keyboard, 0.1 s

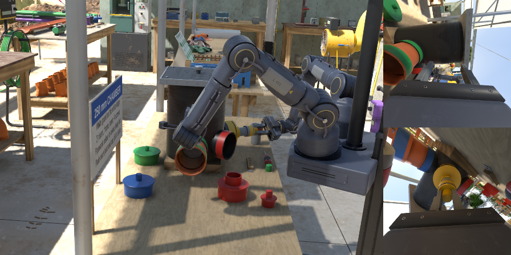R 324 645 2039, -89 0 -45, 34 64 -69, 23. L 22 465 1596, 8 0 100, 17 -99 -1, 69. Base. Camera 1420, 1 30 95, 100 -4 0

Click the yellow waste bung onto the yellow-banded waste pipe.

R> z19 B 0 0 -0.1
